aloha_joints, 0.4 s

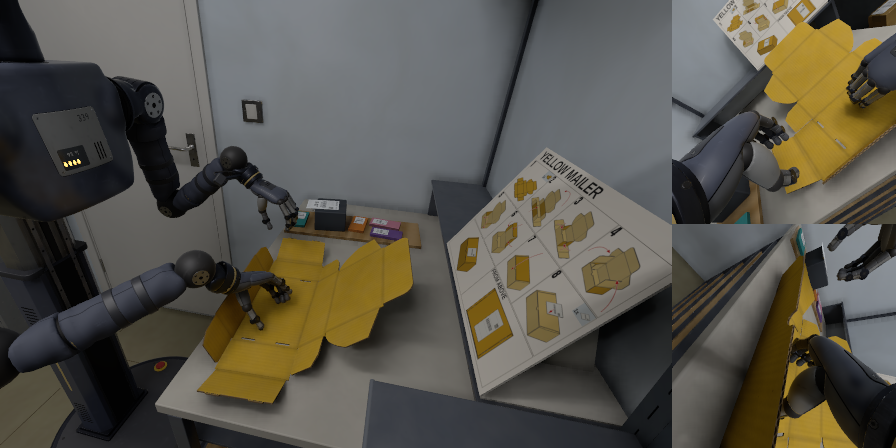R joints 19 17 -46 102 25 -54 -42, 495 15 18, 51 -5 -86, 15 99 3, 74, tips 15 3 125, 21 92 125, 4 92 125, -12 92 122, -28 94 107. L joints -7 13 4 136 15 -82 2, 437 240 126, 18 -2 -98, -98 11 -18, 45, tips 15 -17 124, 21 -77 125, 4 -77 125, -12 -77 122, -27 -79 109. Torso joints 779. Base. Camera 746 -518 564, -16 87 -47, 98 21 4
[-0.115, 0.226, 0.071, 2.378, 0.270, -1.429, 0.028, 0.47, 0.015, -0.017, 0.124, 0.021, -0.077, 0.125, 0.004, -0.077, 0.125, -0.012, -0.077, 0.122, -0.027, -0.079, 0.109, 0.331, 0.294, -0.810, 1.779, 0.439, -0.943, -0.740, 0.77, 0.015, 0.003, 0.125, 0.021, 0.092, 0.125, 0.004, 0.092, 0.125, -0.012, 0.092, 0.122, -0.028, 0.094, 0.107, 0.779, 0.000, 0.000, 0.000]

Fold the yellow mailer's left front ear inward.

[-0.380, 0.229, -0.077, 2.425, 0.052, -1.125, 0.170, 0.47, 0.015, -0.017, 0.124, 0.021, -0.077, 0.125, 0.004, -0.077, 0.125, -0.012, -0.077, 0.122, -0.027, -0.079, 0.109, 0.331, 0.298, -0.812, 1.745, 0.470, -0.910, -0.758, 0.74, 0.022, 0.007, 0.125, 0.022, 0.093, 0.125, 0.004, 0.091, 0.126, -0.012, 0.093, 0.122, -0.028, 0.094, 0.108, 0.778, 0.000, 0.000, 0.000]
